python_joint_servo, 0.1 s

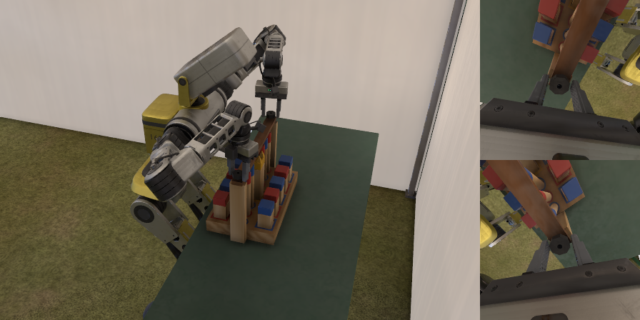R joints 132 64 -94 130 -54 103 -1, 273 -226 278, 0 0 -100, 94 -34 0, 41. L joints 134 50 -96 129 -51 94 -3, 272 158 278, 0 -1 -100, -99 -15 0, 41. Torso joints 277. Base. Camera 641 -1367 1162, -25 78 -57, 95 30 0
right.servo_j([2.306, 1.116, -1.645, 2.266, -0.935, 1.805, -0.012])
right.gripper.move(0.041)
left.servo_j([2.341, 0.870, -1.678, 2.244, -0.886, 1.637, -0.052])
left.gripper.move(0.041)
torso.move(0.277)
base.move(0.000, 0.000, 0.000)

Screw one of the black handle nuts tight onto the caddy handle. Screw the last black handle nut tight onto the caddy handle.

right.servo_j([2.232, 1.122, -1.566, 2.266, -0.944, 1.827, -0.494])
left.servo_j([2.419, 0.862, -1.770, 2.243, -0.862, 1.595, 0.416])
torso.move(0.278)
